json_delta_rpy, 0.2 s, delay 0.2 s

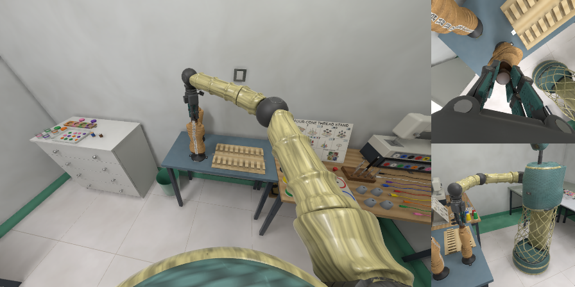R 967 -24 369, 0 0 -100, -97 -25 0, 24. Base. Head -10 40. Camera 134 -15 823, 75 -14 -64, -18 -98 0

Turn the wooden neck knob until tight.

{"arm": {"rotation": {"roll": 0.1, "pitch": 0.3, "yaw": -21.9}, "grip": 0.16}}
